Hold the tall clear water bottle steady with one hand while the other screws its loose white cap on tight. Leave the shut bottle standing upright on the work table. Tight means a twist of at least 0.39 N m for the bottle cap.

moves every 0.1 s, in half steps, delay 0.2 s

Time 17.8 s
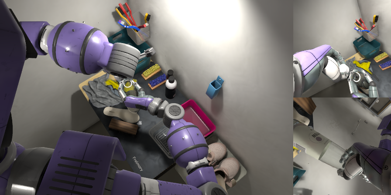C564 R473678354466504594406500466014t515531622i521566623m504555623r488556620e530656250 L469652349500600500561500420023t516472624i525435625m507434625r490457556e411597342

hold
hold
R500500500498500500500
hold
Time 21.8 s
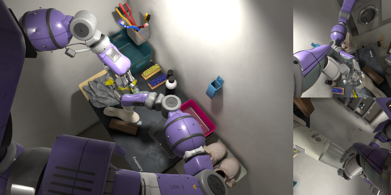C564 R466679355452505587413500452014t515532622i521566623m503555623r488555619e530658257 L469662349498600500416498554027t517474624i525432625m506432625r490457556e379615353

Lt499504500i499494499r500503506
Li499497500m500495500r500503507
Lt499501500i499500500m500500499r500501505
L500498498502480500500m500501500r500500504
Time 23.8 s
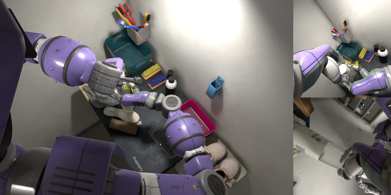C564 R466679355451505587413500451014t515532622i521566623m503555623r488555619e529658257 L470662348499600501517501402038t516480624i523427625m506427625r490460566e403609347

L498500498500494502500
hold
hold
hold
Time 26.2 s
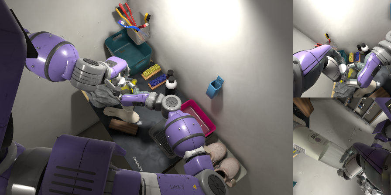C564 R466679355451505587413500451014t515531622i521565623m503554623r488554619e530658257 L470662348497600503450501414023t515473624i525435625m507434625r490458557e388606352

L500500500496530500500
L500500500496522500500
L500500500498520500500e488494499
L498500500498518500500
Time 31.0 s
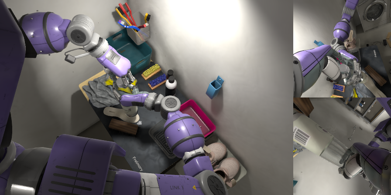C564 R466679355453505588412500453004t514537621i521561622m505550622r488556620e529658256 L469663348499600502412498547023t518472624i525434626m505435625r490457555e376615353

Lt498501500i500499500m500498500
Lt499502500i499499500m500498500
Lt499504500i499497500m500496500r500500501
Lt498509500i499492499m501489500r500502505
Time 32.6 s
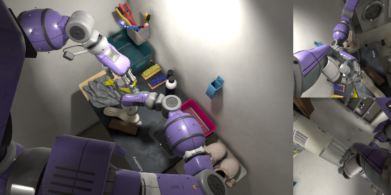C564 R466679355451504587413500451003t515537621i521561621m505549621r488556619e529658257 L469659347497600502412497548047t515484624i523422625m506423625r490460566e377613354

R530490499506532501500 L487484447e484484499
R538492496506542503500 L487492447e488488501
R544490496504548502500 L490492453e492488501
R550494495502552500500 L491498465
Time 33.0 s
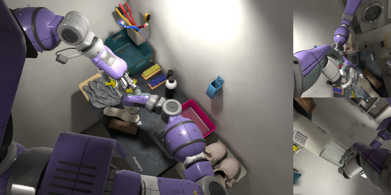C564 R470678355464502593407501464003t515537621i521561621m505549621r488556619e529658251 L467654339497600503412496548047t515484624i523422625m506423625r490460566e375609354

R556490495502554500500 L496494476
R558494495502554500500m500500501 L499498488
R560494496500552500500
R562494498500552500500
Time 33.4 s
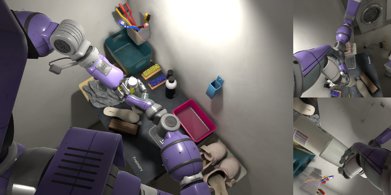C564 R480677355495500600400501495003t516537621i521561621m505549621r488556619e525659237 L465653332497600503412496548047t515484624i523422625m506423625r490460566e373607354

R566492502500554500500
R569494504500554502500
R571494505502554502500
R565494506502548500500
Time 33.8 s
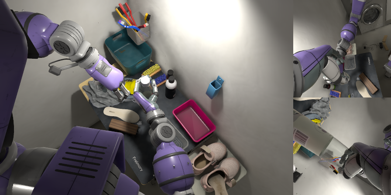C564 R497675354537499593407501537004t516537621i521561621m505550623r488555619e516665229 L465653331497600503412497548047t515484624i523422625m506423625r490460566e373607354

R559492509500544500500
R543494508500532500500
R527496506500520500500
R512498503500510500500
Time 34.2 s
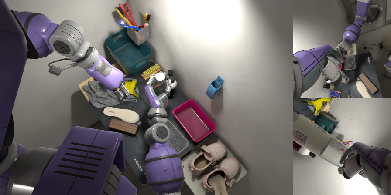C564 R512674355566499575425501566004t516537621i521561621m505550623r488555619e506673229 L465653331497600503412497548047t515484624i523422625m506423625r490460566e373607354

Rm500499499
hold
hold
R502506502500504502500
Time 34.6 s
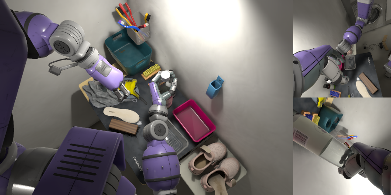C564 R516674355573499568432501573004t516537621i521561621m505550622r488555619e504675231 L465653331497600503412497548047t515484624i523422625m506423625r490460566e373607354

R508516501500508502500
R514528503500512500500
R521536506498516500500
R527540510498516502500
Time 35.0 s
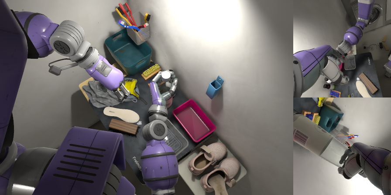C564 R517675355575499566434500575003t516537621i521561621m505549622r488555619e501677232 L465653331497600503412497548047t515484624i523422625m506423625r490460566e373607354

R535540511498512502500
R542536514498508502500
R546528518
R546520522500502500500
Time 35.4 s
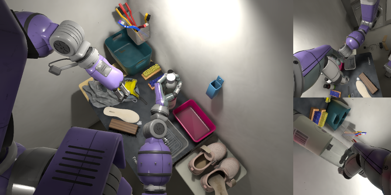C564 R523683357582500558442500582003t516537621i521561621m505549622r488555619e492682235 L465653331497600503412497548047t515484624i523422625m506423625r490460566e373607354

R542512522
R532510517
R521510512
R513510509
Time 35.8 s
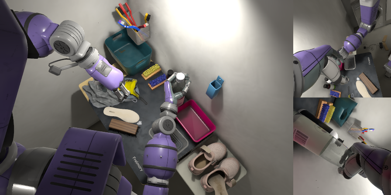C564 R532688361583500556444500583003t516537621i521561621m505549622r488556619e492683241 L465653331497600503412497548047t515484624i523422625m506423625r490460566e373607354

R507510505t502520492
R504508502
R502506500t501516494i499490497
Rt501505498i500497499
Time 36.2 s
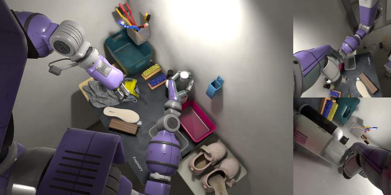C564 R535690363583500556444500583003t516537621i521561621m505549622r488555619e493684244 L465653331497600503412497548047t515484624i523422625m506423625r490460566e373607354

Rt500499500i500501500m500501500r500501500
Rt501499500m500502500r500502500
Rt501500500i500501500m500503500r500503500
Rt501500499i500501500m500503500r500503500
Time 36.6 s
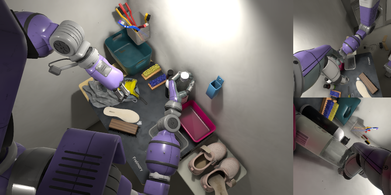C564 R536691363583500556444500583007t515534621i521562621m505550622r488556619e492684244 L465653331497600503412497548047t515484624i523422625m506423625r490460566e373607354

Rt500496500i500506501m500508501r500508501
Rt500485502i500517503m500518503r500515502
Rt500476503i500525503m500524503r500520502
Rt500477502i500528501m500525502r500522501
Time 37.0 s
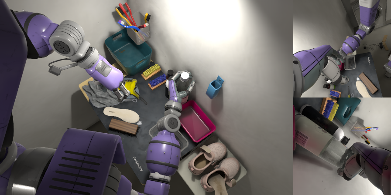C564 R535691363583500556444500583012t516532621i521565622m505553622r488559619e492684244 L465653331497600503412497548047t515484624i523422625m506423625r490460566e373607354

Rt499484501i500525499m500519501r500519500
Ri500512499m499514500
Rt500496500i500498500m499509500
Ri500492501m499508500
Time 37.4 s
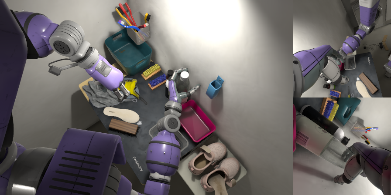C564 R535691363583500556444500583065t515508624i521595625m505581625r488584622e492684244 L465653331497600503412497548047t515484624i523422625m506423625r490460566e373607354

Ri500493501m500506500
Ri500495500
Ri500496500
hold
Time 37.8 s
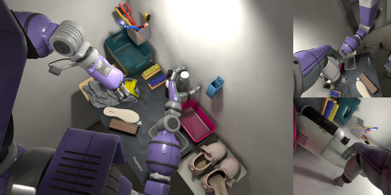C564 R535691363583500556444500583077t515502624i521596625m504593625r488592621e492684244 L465653331497600503412497548047t515484624i523422625m506423625r490460566e373607354

Rm500501500
R500500500m500500501
R496500498
R491500495m500499501
R485498491m500498500
R479496486
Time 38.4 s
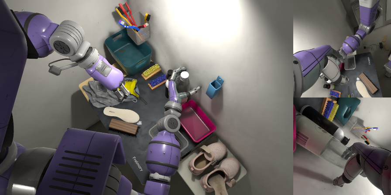C564 R535691363583500556444500583076t515502624i521592625m504594626r488592621e492684244 L465653331497600503412497548047t515484624i523422625m506423625r490460566e373607354

R470496479
R461494471m500499500
R453492466
R449490467
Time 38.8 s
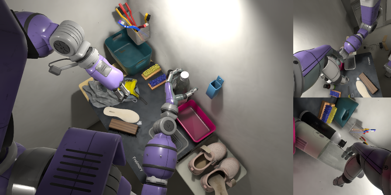C564 R531690360583500556444500583075t515502624i521592625m504592626r488592621e490684241 L465653331497600503412497548047t515484624i523422625m506423625r490460566e373607354

R449490467
R457490472
R468492479
R481494488
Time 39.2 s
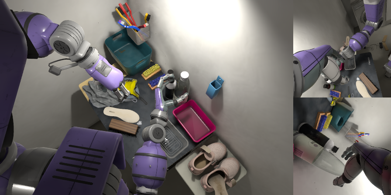C564 R521688353583501556444500583075t515502624i521592625m504592626r488592621e482684233 L465653331497600502412497548047t515484624i523422625m506423625r490460566e373607354

R491498495
R498500498
hold
hold
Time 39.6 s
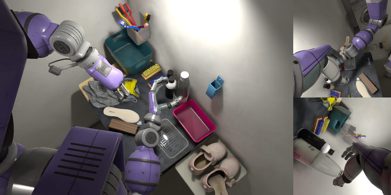C564 R516687350583500556444500583075t515502624i521592625m504592626r488592621e478683230 L465653331497600503412497548047t515484624i523422625m506423625r490460566e373607354

hold
hold
hold
hold
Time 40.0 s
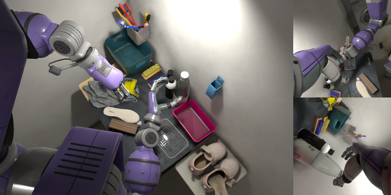C564 R516687350583500556444500583075t515502624i521592625m504592626r488592621e478683230 L465653331497600503412497548047t515484624i523422625m506423625r490460566e373607354

hold
hold
hold
hold
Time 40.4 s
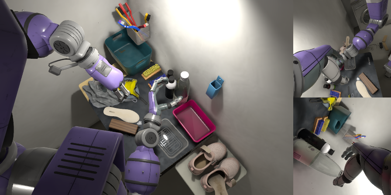C564 R516687350583500556444500583075t515502624i521592625m504592626r488592621e478683230 L465653331497600503412497548047t515484624i523422625m506423625r490460566e373607354

done
